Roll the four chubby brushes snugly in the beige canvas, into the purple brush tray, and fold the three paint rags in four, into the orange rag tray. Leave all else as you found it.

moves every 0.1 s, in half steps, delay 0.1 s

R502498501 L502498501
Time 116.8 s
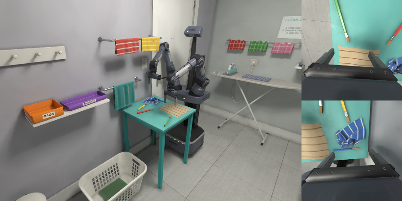C524 R509656699500600500427500568110e541559760 L548670609500600500427500568110e609576642

B497505500
B490515500
B481527500
B477534500
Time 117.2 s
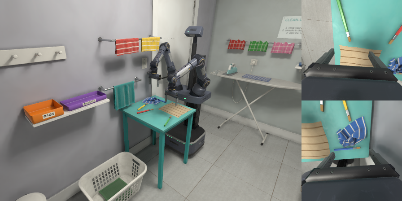C524 R516657698501600500427500568110e548559759 L554670608501600500427500568110e616575641

B479531500
B486520500
hold
hold
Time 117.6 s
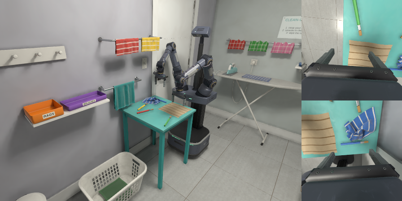C524 R528656696500600500427500568110e559559757 L567670606500600500427500568110e627576639

hold
hold
hold
hold
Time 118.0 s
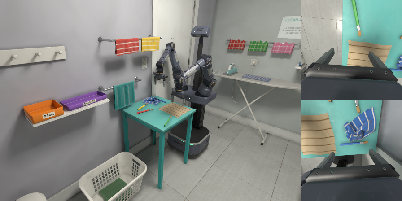C524 R527656696500600500427500568110e559559757 L566670606500600500427500568110e627576640

hold
R506504501500492500497 L495498496500516500497
R513508501500482500500 L490498489500530500500
R514512502500478500500 L487500486500536500500
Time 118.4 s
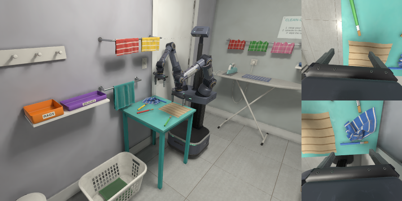C524 R528657696500600500424500565110e559559757 L565670605500600500432500574110e627576639

R513512501500480500500 L487500486500538500500
R513512501500480500500 L487500486500538500497
R513514501500478500497 L487500486499538502500
R511514500500478500500 L488502488499536502497
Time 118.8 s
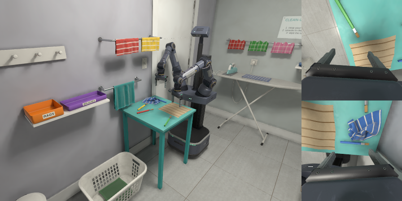C524 R531660696500600500414500550104e559559756 L561670602500600500459500591104e625580635

R508514501500480500497 L488502488500536500500
R508514501500480500500 L487502486500538500497
R508516501500478500497 L487502486500538500500
R508516501500478500500 L487502486500538500497
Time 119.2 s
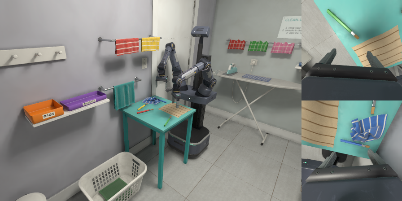C524 R532663696500600500408500538098e558559755 L558671599500600500482500598098e624583633

R508514501500480500497 L486504487500536500500
R508514501500480500500 L488504488500536500497
R508516501498478499497 L488504488499538502500
R506516501497478501500 L488504486499538502497
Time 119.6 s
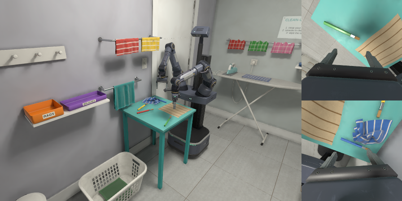C524 R534667696500600500402500521092e557560753 L555672596500600500513500599092e621588630

R506516501499480502497 L488506486500538500500
R506516501500480500500 L488508488500536500497
R506516501500480500497 L486508487499536502500
R506516501500478500500 L488508488500538500497
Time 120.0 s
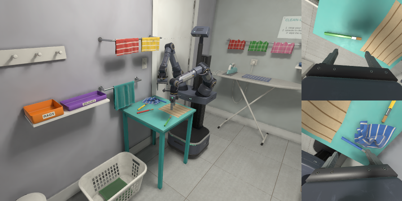C524 R534671696500600500400500508086e556560752 L552674593500600501537499593086e619591628

R504514502500478500497 L490508489500538500500
R504516502500480500500 L490510489500536500497
R506516501500480500497 L490510489499538502500
R506516501500478500500 L490512489499538502497
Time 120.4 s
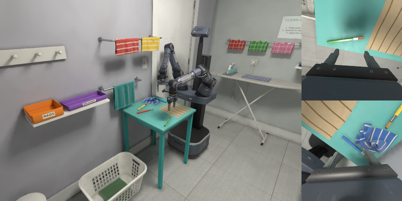C524 R535674696500600500400500492080e554561750 L550676590500600501561499579080e617596626

R504516502500478500497 L490510489498536499500
R504516502500478500500 L490512489498536499497
R504516502500480500497 L489512491500538500500
R504516500500480500500 L492514492500538500497
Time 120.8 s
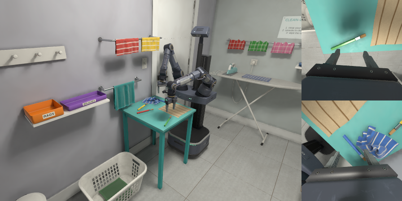C524 R536678696500600500403500474074e552562747 L547679588500600500582500557074e614603624

R504516500500480500497 L492516492500536500500
R504516502499478502500 L492516492499538502497
R504516502499478502497 L492516492499538502500
R504516502500480500500 L494514493500538500497
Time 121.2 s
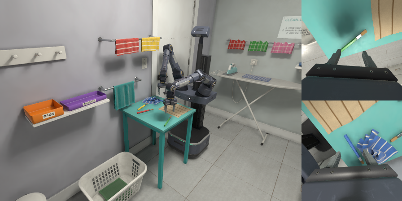C524 R537682696500600500409500459068e550563744 L545683586500600500595500531068e612607623

R502516501500480500497 L493516495500536500500
R502516501500478500500 L493518495500536500497
R504516500500478500497 L493518495500538500500
R504516500500480500500 L495516496500538500497
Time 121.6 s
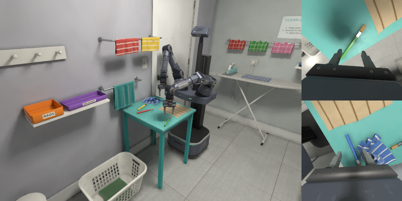C524 R537685696500600500415500447062e548564743 L543686584501600500600499508062e610611622

R504518502500480500497 L497518497499538502500
R502516501498480499500 L497518497499536502497
R502516501500478500497 L497518497500536500500
R502516501500478500500 L497518497500538500497
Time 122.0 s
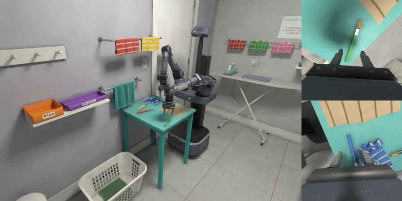C524 R537689696500600500424500435056e546566740 L542690583500600500598500480056e609615622

R502516501500480500497 L499518497500534500500
L500510500500522500497
R502502501500496500497
L502496501499500502497
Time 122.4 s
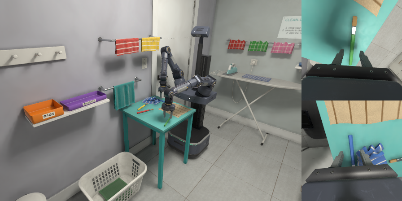C524 R537692696500600500432501427050e544568738 L541694583500600500592500460050e608619621

R502498501499500502497
L502498501500500500497
R502498501500500500497
L501500503500500500497
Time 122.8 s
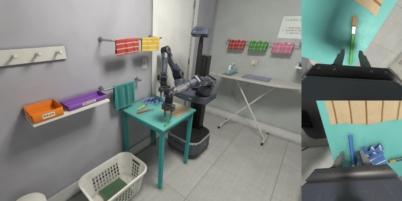C524 R537692696500600500432500426044e544567738 L541693583500600500592500460044e608618621

R502500501500500500497
R502500501 L502498501
R502500501500500500497
hold
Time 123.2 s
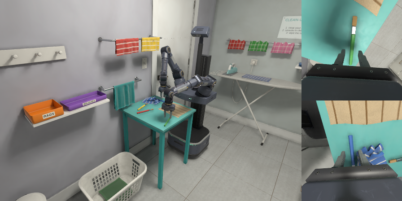C524 R537692696500600500432500426038e544568738 L541693583500600500592500461041e608619621

R502502501500500500497 L501502503500500500497
R502518501 L503516503
R502534501500500500497 L504530502500500500497
R503542499 L504536502
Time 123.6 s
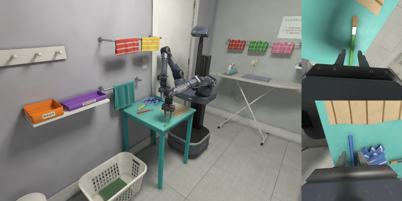C524 R537695696500600500432500426032e543568736 L541696583500600500592500461035e608619621

R503542499 L504536502
R502536501 L504532502
R504528502 L504526502
L503514503
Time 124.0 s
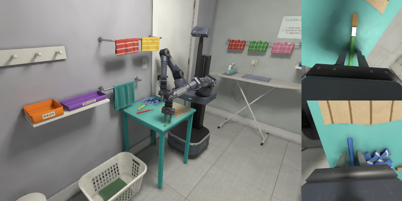C524 R538704695500600501432501426032e540574727 L542704583500600501592500461035e607623621

R502504501499500502497 L502504501
hold
R501498503500500500500 L502496501500500500497
R501498503500500500497 L501498503
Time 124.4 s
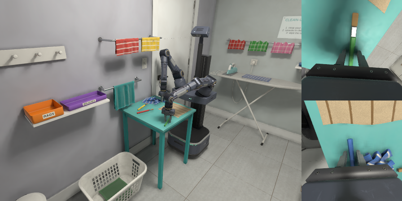C524 R538705695500600500432500426029e540574726 L542705583500600501592500461035e607624621

hold
R502498501500500500497
L502498501499500502497
R500498500500500500497
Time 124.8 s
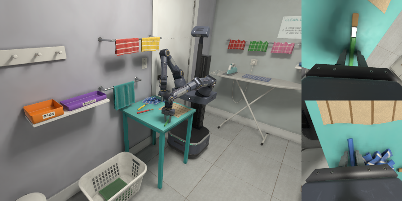C524 R538705696500600500432500426023e540574726 L542705583500600501592500461029e607624621

L504498502500500500497
R502500501500500500497
L501498503500500500497
R502500501500500500497
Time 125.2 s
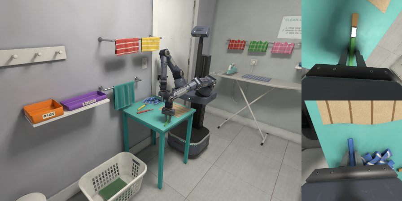C524 R538705695500600500432500426017e540574726 L542705583500600500592500461023e607624620

L502498501500500500497
R502498501500500500497 L502498501
L502498501500500500497
hold
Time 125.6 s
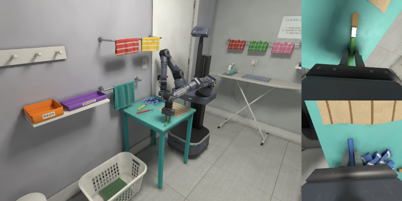C524 R538705695500600500432500426015e540574726 L542705583500600501592500461017e607624620

L502498501500500500497
hold
L501498503500500500497
hold
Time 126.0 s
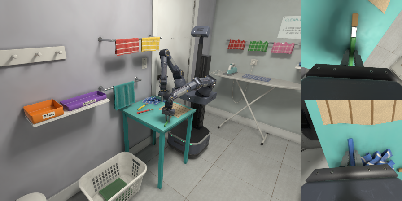C524 R538705695500600500432500426015e540574726 L542705583500600501592500461015e607624620

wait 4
L504498502
hold
hold
hold
